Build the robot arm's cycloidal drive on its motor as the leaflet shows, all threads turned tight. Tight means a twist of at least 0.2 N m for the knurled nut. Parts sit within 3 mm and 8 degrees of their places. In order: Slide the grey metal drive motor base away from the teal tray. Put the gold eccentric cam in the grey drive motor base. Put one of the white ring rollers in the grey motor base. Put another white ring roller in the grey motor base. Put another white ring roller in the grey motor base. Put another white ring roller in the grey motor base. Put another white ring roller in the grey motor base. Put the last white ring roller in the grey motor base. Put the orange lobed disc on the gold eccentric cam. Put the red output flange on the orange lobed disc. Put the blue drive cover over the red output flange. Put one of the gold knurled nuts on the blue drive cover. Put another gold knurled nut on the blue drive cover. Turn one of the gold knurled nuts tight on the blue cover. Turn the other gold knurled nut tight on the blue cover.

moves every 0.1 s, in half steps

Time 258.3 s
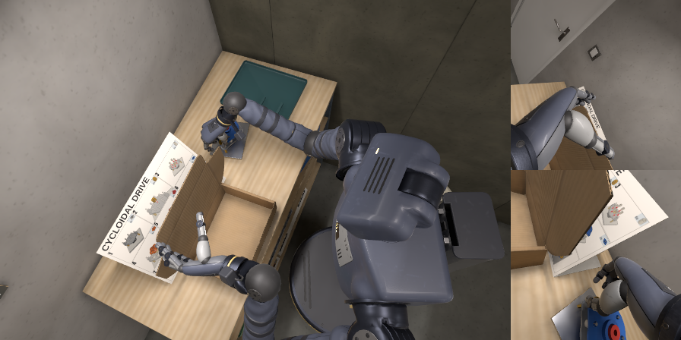C565 R436773394500600500405500468016t515526624i515570625m506543575r490540566l479539559e522765387 L435688296449505586582473550096t515512623i521394624m504394625r487393622l472396602e477747227

R559500524t495501500e546510504
R539498533t498498500
R503498530t503496500
R488500527t504496501
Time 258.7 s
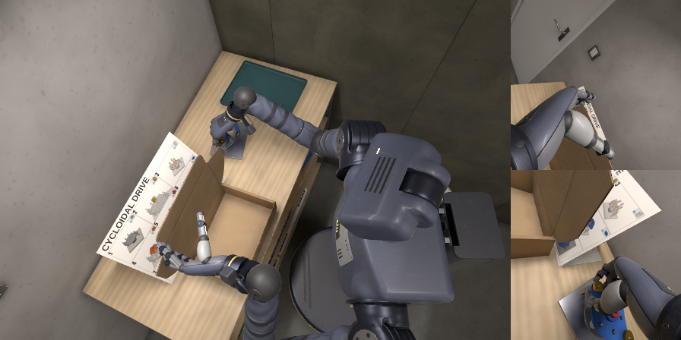C565 R443773399500600500405499468017t511526624i516573626m506543575r490540566l479539559e528766388 L436688296449505586582473550096t515512623i521394624m504394625r487393622l472396602e477747227

R490502528t504497501i499497500
R499502528i498495500
R508500527i499494500
R509498525i500492499
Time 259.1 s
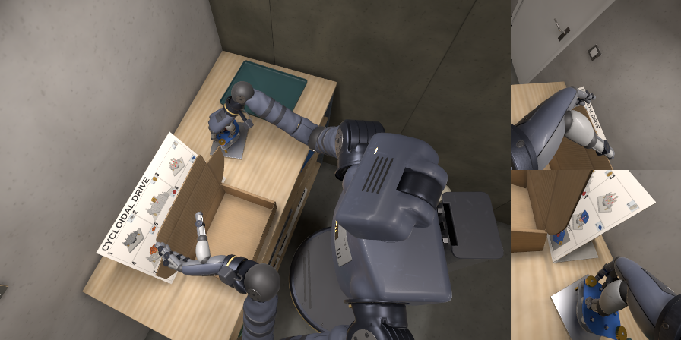C565 R442773404500600500405500468021t515523625i514575626m506543574r490540566l479539559e527764391 L435688296449505586582473550096t515512623i521394624m504394625r487393622l472396602e476747227

R498498517i501492499
R462500494i501494499
R438500475i500501500
R462500468
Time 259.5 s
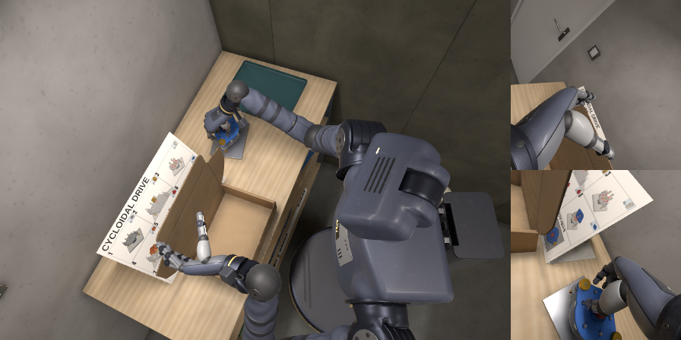C565 R436773404500600500405500468019t514522625i515567625m506543574r490540566l479539559e522763391 L436688296449505586582473550096t515512623i521394624m504394625r487393622l472396602e477747227

R499502469i500503500
R513500474
R511498474t505501500
R501500472t507503499
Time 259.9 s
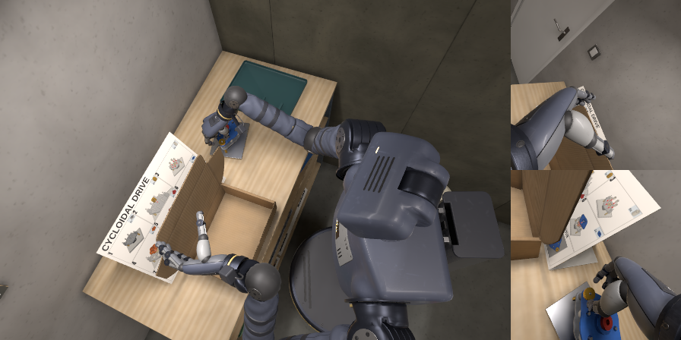C565 R436773399500600500405500468023t510519625i515570625m506543575r490540566l479539559e523764389 L436688297449505586582473550096t515512623i521394624m504394625r487393622l472396602e476747227

R493500472t508505499e495508482
R492500473t507509499
R502498478t504511499
R536498503t501509499
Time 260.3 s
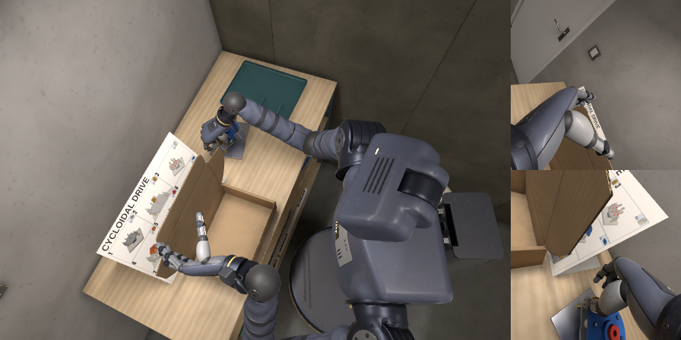C565 R435773394500600500405500468018t518524624i515570625m506543575r490540566l479539559e522765386 L435688296449505586582473550096t515512623i521394624m504394625r487393622l472396602e477747227

R562500525t498502500
R539500533t497498500
R501500531
R485500527
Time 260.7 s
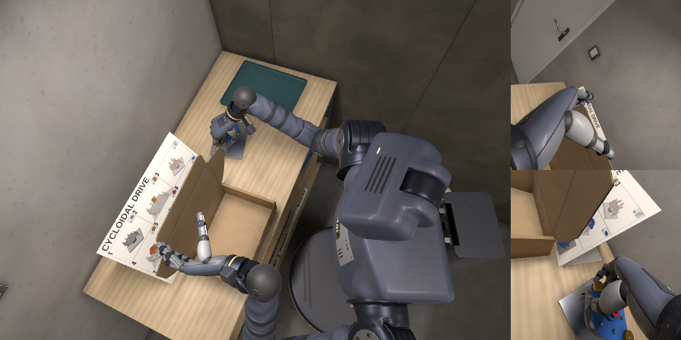C565 R443773399500600500405500468019t516525624i516573626m506543575r490540566l479539559e528766389 L436688296449505586582473550096t515512623i521394624m504394625r487393622l472396602e477747227

R490502528
R502502529500502500500i499495500
R507500526
R508498523i500492499
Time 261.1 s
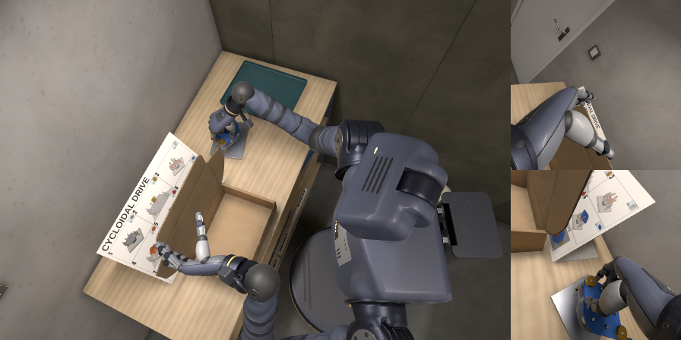C565 R442773404500600500405500468021t516524624i514575626m506543574r490540566l479539559e527764391 L435688296449506586582473550096t515512623i521394624m504394625r487393622l472396602e477747227

R498498517i500491499
R463500495i500493499
R438500475i500499500
R462500468i500503500e468500483
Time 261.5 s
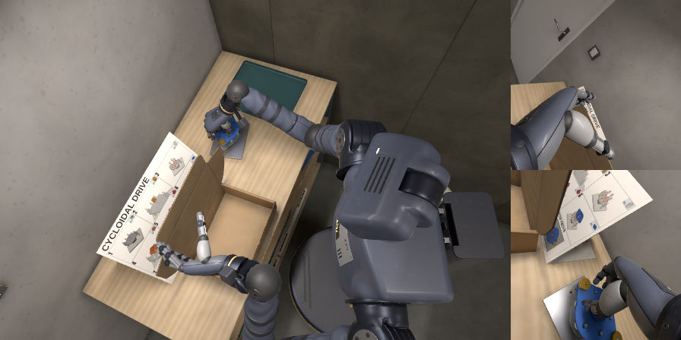C565 R436773405501600500405500469026t515514625i515567625m506543574r490540566l479539559e522762392 L436688296449505586582473550096t515512623i521394624m504394625r487393622l472396602e476747227

R493502467
R507502471t500509499
R506500474t502505500
R502500474t505507500
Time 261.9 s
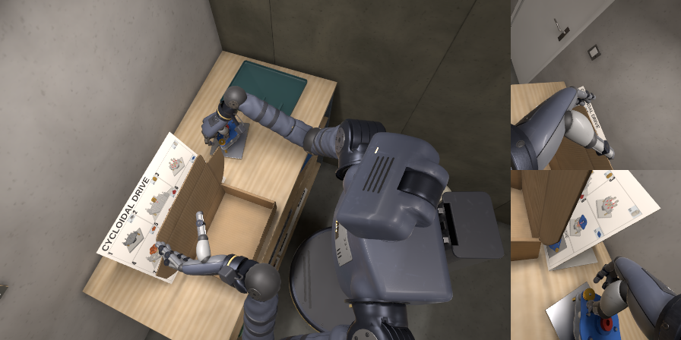C565 R436773399500600500405500469023t509518624i515570625m506543575r490540566l479539559e522764389 L436688297449505586582473550096t515512623i521394624m504394625r487393622l472396602e477747227

R496500472t507508500
R492500470t509511499
R501500472t510514499
R533498498t506516498
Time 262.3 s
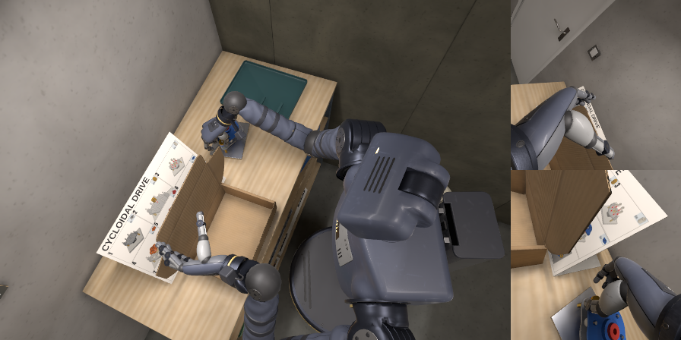C565 R436773394500600500405500469018t517524624i515570625m506543575r490540566l479539559e522765387 L436688296449505586582473550096t515512623i521394624m504394625r487393622l472396602e477747227

R559500524t501504499
R540500535t498497500
R504500532t496494501
R488500527
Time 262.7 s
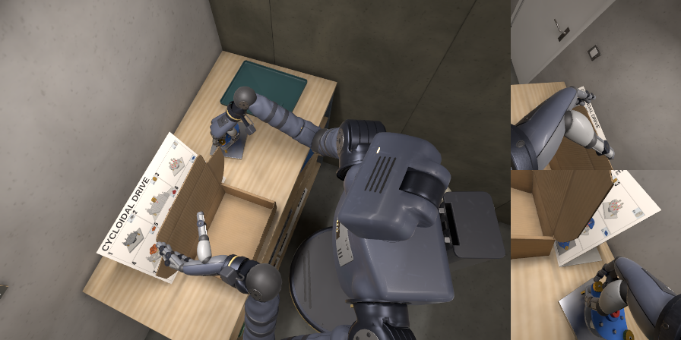C565 R443773399500600499405499468018t517526624i516574626m506543575r490540566l479539559e528766389 L436688296449505586582473550096t515512623i521394624m504394625r487393622l472396602e477747226

R488500525i499496500
R499500519i500494499 L500500504
R503500510i500493499
R503500501 L504498500
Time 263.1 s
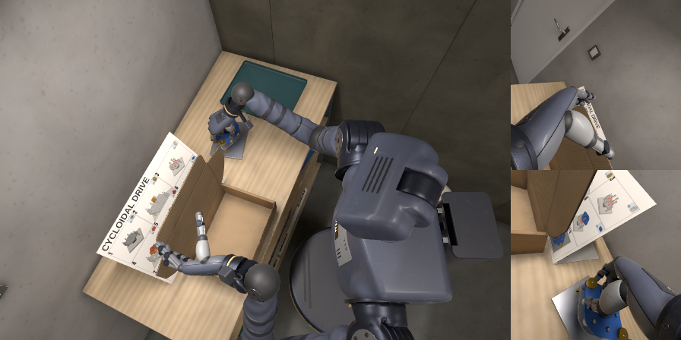C565 R441773403500600499405499468021t515524624i515576626m506543574r490540566l479539559e527764391 L435688297449506586582473550096t515512623i521394624m504394625r487393622l472396602e477747227

Ri501491499
R501500502i501490499
R506500510i501489499
R508500518i501489498
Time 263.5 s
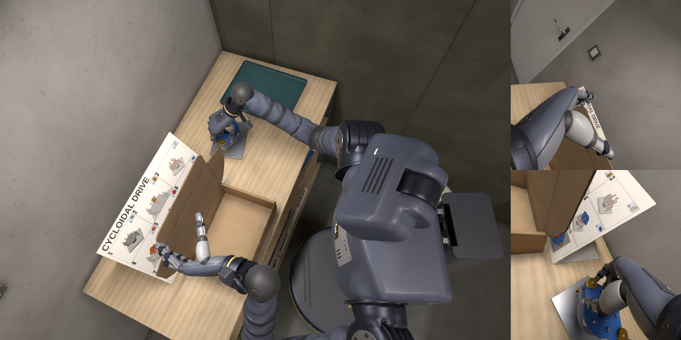C565 R441773403500600500405500469021t515523624i515574626m506543574r490540566l479539559e527764391 L435688296449505586582473550096t515512623i521394624m504394625r487393622l472396602e477747227

R509500525i501488498
R499500519i502488498
R466500496e466494496
R440498474i500503501
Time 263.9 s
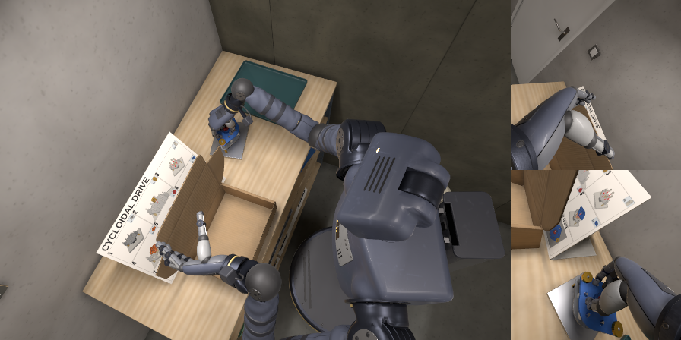C565 R439773406500600500405500469015t515523624i516562624m506543574r490540566l479539559e525763392 L436688296449505586582473550096t515512623i521394624m504394625r487393622l472396602e477747227

R461500467i499507501
R496502468i499507501
R513500474
R511498474t505502500i500502500
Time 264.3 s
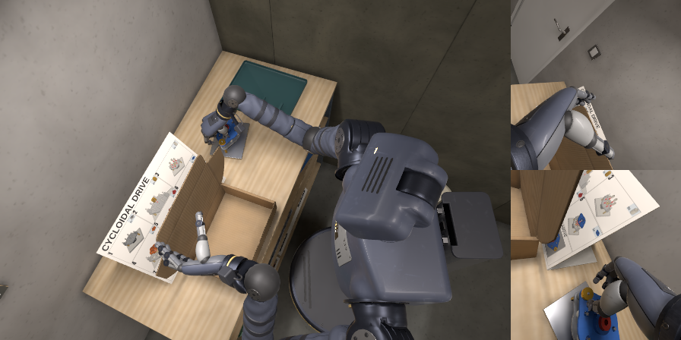C565 R436773400500600500405500469021t510520624i515569625m506543575r490540566l479539559e522764390 L435688297449506586582473550096t515512623i521394624m504394625r487393622l472396602e476747227

R501498472t506504500
R492500473t507506499
R492500473t506509499
R497498479t503511498
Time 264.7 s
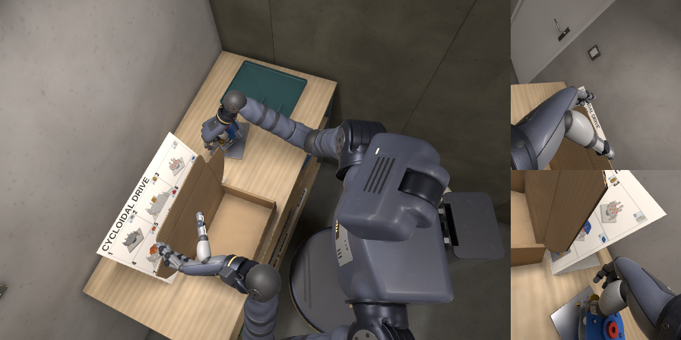C565 R435773395500600500405500469022t518520625i515570625m506543575r490540566l479539559e522765388 L436688296449505586582473550096t515512623i521394624m504394625r487393622l472396602e477747227

R515500494t500508499
R528502514t498501500
R520500532t497498501
R505498538501498502500t498496501i500501500
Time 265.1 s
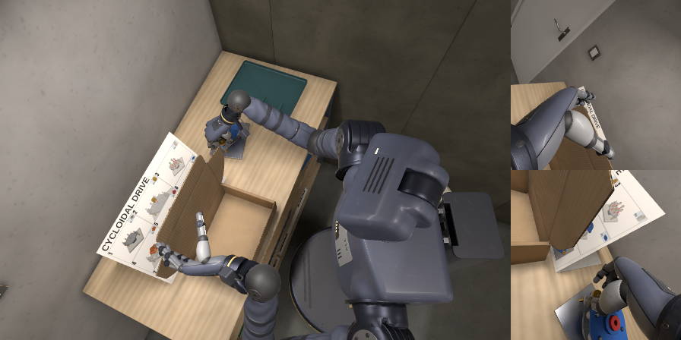C565 R439773397500600500405500469016t516526624i515570625m506543575r490540566l479539559e525765388 L436688296449505586582473550096t515512623i521394624m504394625r487393622l472396602e477747227

R499500523506490506500
R501502506510482510500t499498500
R504500498513476516500e518506499
R505498497514474517500
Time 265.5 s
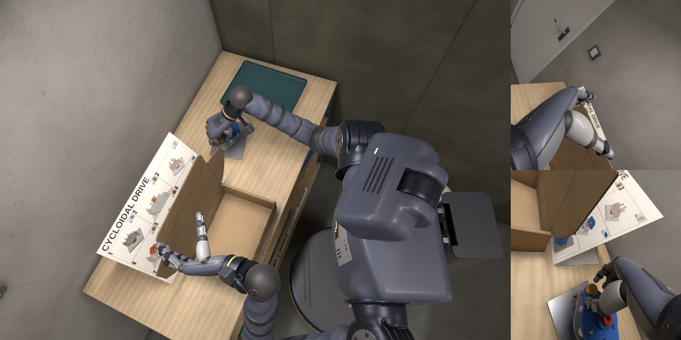C565 R439773400492599506410495457020t515523624i516571625m506543575r490540566l479539559e528765390 L435688296449505586582473550096t515512623i521394624m504394625r487393622l472396602e477747227

R505500497514472517500
R504502500514472517500
R503502501514474517500
R503502498514474517500
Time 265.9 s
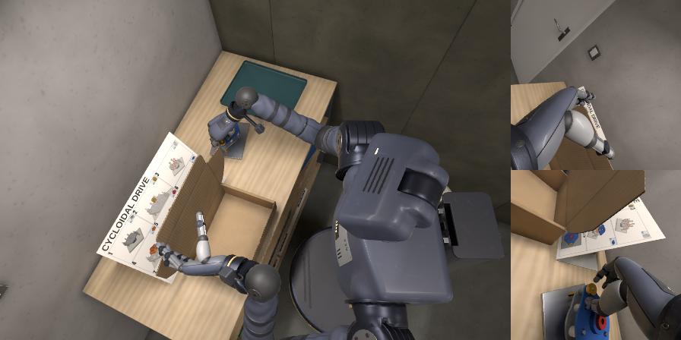C565 R439773400477596514421490439020t515523624i516571625m506543575r490540566l479539559e533765391 L436688296449505586582473550096t515512623i521394624m504394625r487393622l472396602e476747227

R503504498512472518500t500499500
R504504500512472518500
R503504501514474517500
R503506501514474517500
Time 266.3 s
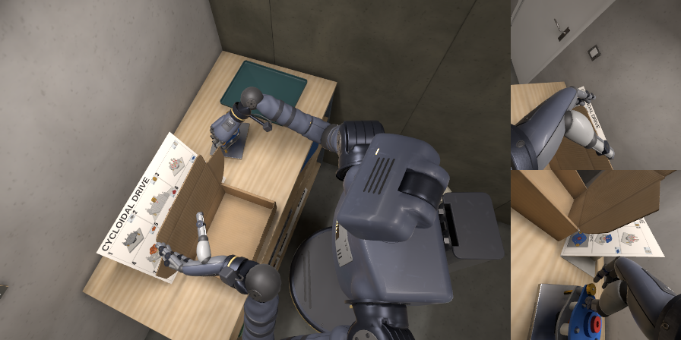C565 R439773400461591517437488424019t516523624i516571625m506543575r490540566l479539559e538765392 L436688296449505586582473550096t515512623i521394624m504394625r487393622l472396602e476747227

R503506501514472517500
R503506501514472517500
R503506501514472517500t500498500e512500498
R503504501512472518500
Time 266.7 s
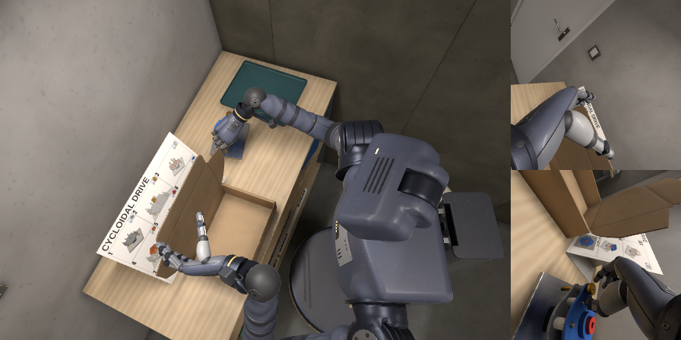C565 R439773400446583518456490411020t514523624i516571625m506543575r490540566l479539559e542765393 L436688296449505586582473550096t515512623i521394624m504394625r487393622l472396602e476747227

R503504501512472518500t501498501
R504504503514474517500
R503502501514474517500
R503502501513476516500t501500500
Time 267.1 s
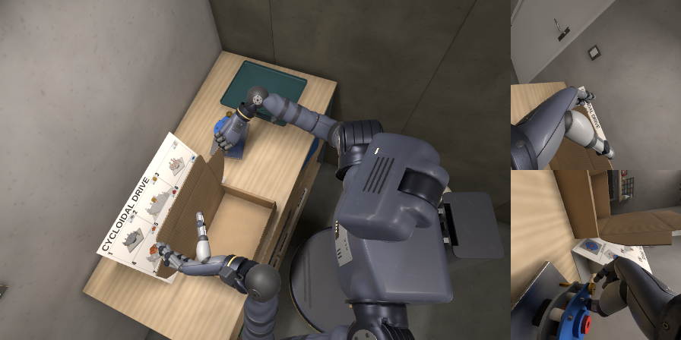C565 R440774400433573513475495403022t515521625i516571625m506543575r490540566l479539559e544764394 L436688296449505586582473550096t515512623i521394624m504394625r487393622l472396602e477747227

R503502501511480512500t500501500
R502502499508484510500
R500502500
R500500500501498502500
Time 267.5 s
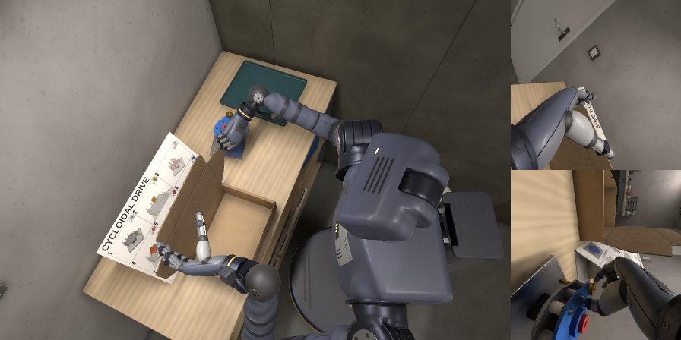C565 R440774400426567509487499401021t515522625i516571625m506543575r490540566l479539559e545764395 L436688296449505586582473550096t515512623i521394624m504394625r487393622l472396602e477747227

hold
hold
R500500500
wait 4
Rt500502499
Rt500509498i500495499m500500499r500500499
Rt500505499i500498500m500501500r500500499
Rt500504500i500497500r500500499
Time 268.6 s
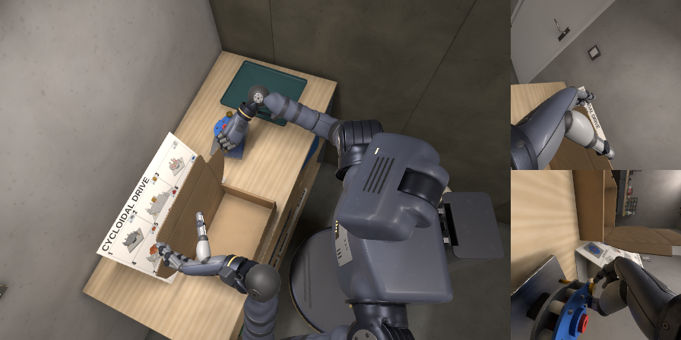C565 R440774400426567510487500401014t515528624i516568625m506543574r490540566l479539559e545764395 L436688296449505586582473550096t515512623i521394624m504394625r487393622l472396602e477747227

Rt500501501i499498501r500500501
Rt500502501i500497501r500500501
Rt500503500i500496500
Rt500505500i500494500
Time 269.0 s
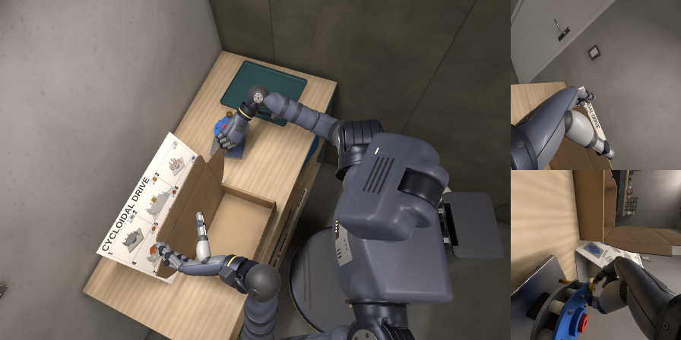C565 R440774400426567510487500401012t515528625i515567626m506544574r490540566l479539559e545764395 L436688296449505586582473550096t515512623i521394624m504394625r487393622l472396602e477747227

Rt500500499i500496500
Rt501515495i502484495m500499498r500500498l500500499
Rt503529488i505471487m500500497r500500497l501500497
Rt504538482i507463480
Ri507465481m500500497r500500497
Rt505538482m500500497r500500497l501500498
Ri506465482m500500497l500500498
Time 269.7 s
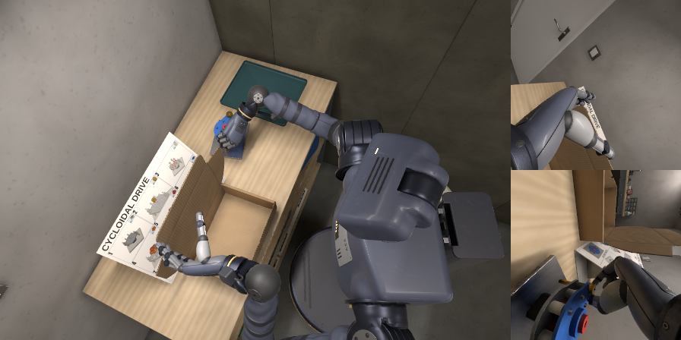C565 R440774400426567509487499401008t515530624i515563625m506544570r490540562l479539556e545764395 L435688296449505586582473550096t515512623i521394624m504394625r487393622l472396602e477747227

Rm500500497r500500497l500500498
Rm500500497r500500497l500500498
hold
R500500500502502499500m500500497r500501497l500501498
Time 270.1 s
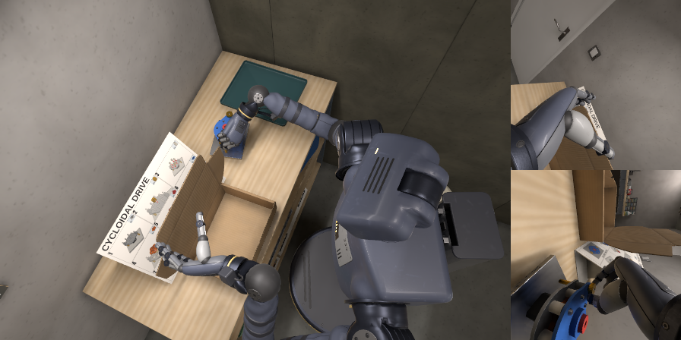C565 R440774400426567510487500401008t515531624i516563625m507544567r490540559l479539553e545764395 L435688296449505586582473550096t515512623i521394624m504394625r487393622l472396602e477747227

R502500499502512499500
R503500496500524500500m500500497
R501500497500530500500
R501500497500528500500t506538482m500501498r499501499l500501499
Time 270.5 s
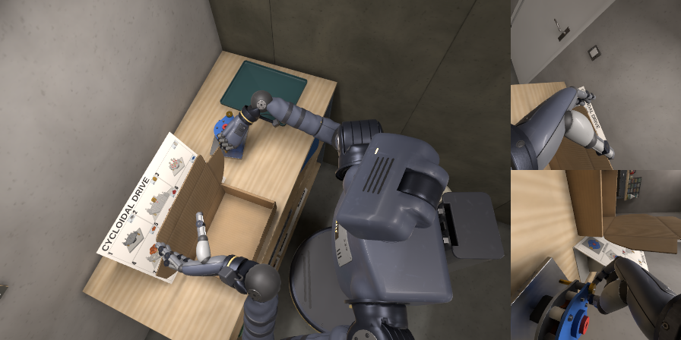C565 R440774400429567522470500404008t514530624i516563625m507544564r490541557l479540552e547766391 L435688296449505586582473550096t515512623i521394624m504394625r487393622l472396602e477747227

R501500497501518502500
hold
R503500501500502500500r500502499l500501499
hold
R502500499500502500500
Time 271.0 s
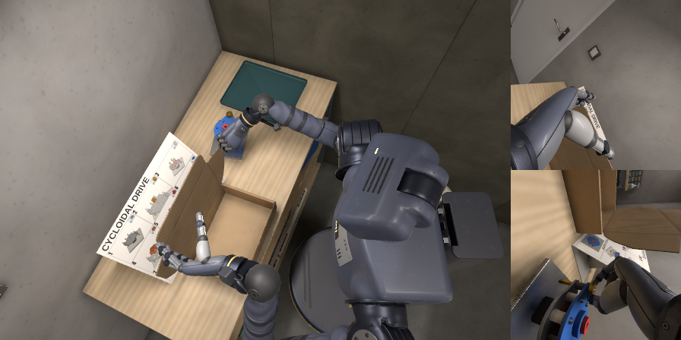C565 R440774400430567526465500406009t514530624i516563625m507545563r490543556l478542551e549767389 L435688296449505586582473550096t515512623i521394624m504394625r487393622l472396602e477747227

R502500499502514499500
R501500497502524499500e503516469
R500498496500530500500
R500498496500530500500
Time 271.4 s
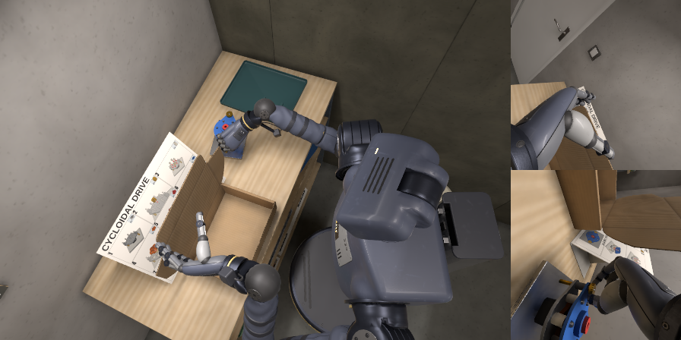C565 R439774400435567535452500412009t514530624i516563625m507545563r490543556l478542550e549770383 L435688296449505586582473550096t515512623i521394624m504394625r487393622l472396602e477747227

R501500497500520500500
Rt508538482
R505498497
hold
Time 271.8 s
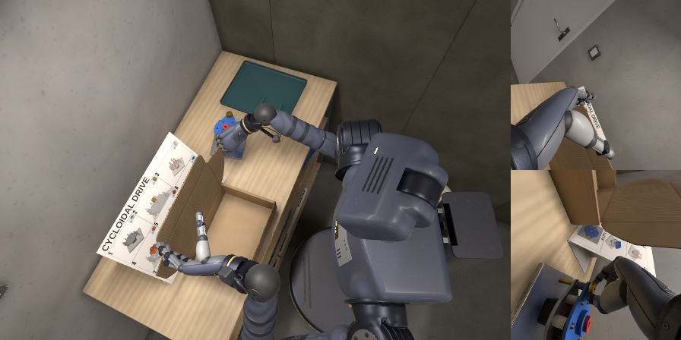C565 R439774400438567541445500417008t514531624i516563625m507545563r490543556l478542550e549771380 L435688296449505586582473550096t515512623i521394624m504394625r487393622l472396602e476747227

R505498497502502499500
R506498494502512499500
R505498493500524500500
R502498492500530500500
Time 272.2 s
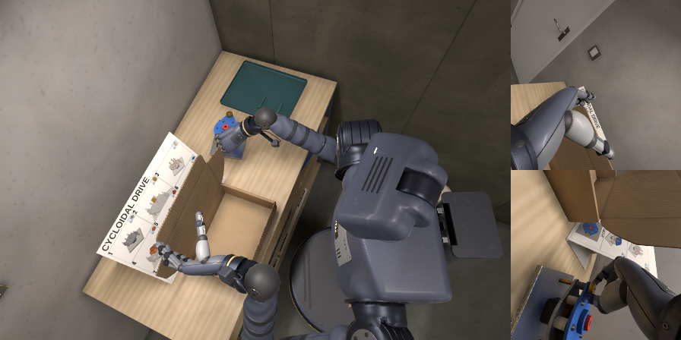C565 R439774400443567548436500423008t513531624i516563625m507545563r490543556l478542550e548772377 L435688296449506586582473550096t515512623i521394624m504394625r487393622l472396602e476747227

R502498492500528500500
R503498494500518500500
R506498494500508500500t510537481i507466482
hold
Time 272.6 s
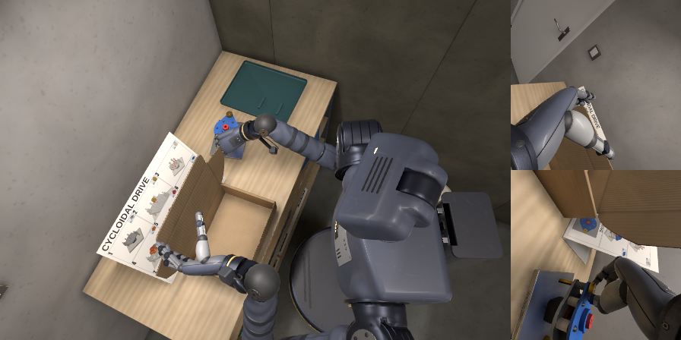C565 R439774400448567554428500431008t513531624i515563625m507545563r490543556l478542550e547774371 L435688296449506586582473550096t515512623i521394624m504394625r487393622l472396602e477747227

hold
R505498493499512498500e498504488
R504498491499524498500e498504480
R503498489500530500500e497504479
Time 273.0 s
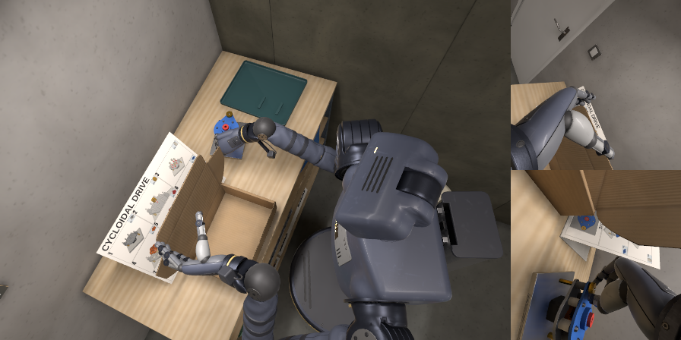C565 R439774400455567559421500439008t514531624i515563625m507545563r490543556l478542550e546774369 L435688297449506586582473550096t515512623i521394624m504394625r487393622l472396602e477747227

R501498490500528500500e496504480
R504496491500518500500e495504487
hold
hold
